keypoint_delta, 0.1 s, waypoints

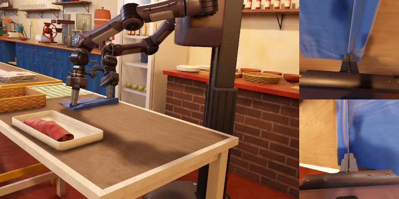R -188 334 1463, 9 81 -58, -61 50 62, 2. L -334 337 1316, -9 98 -20, 70 -8 -71, 2. Base. Camera 362, 1 22 97, 100 -5 0

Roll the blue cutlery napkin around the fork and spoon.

R500499500503498498498503504 L501500499501500499495500505 B500500500
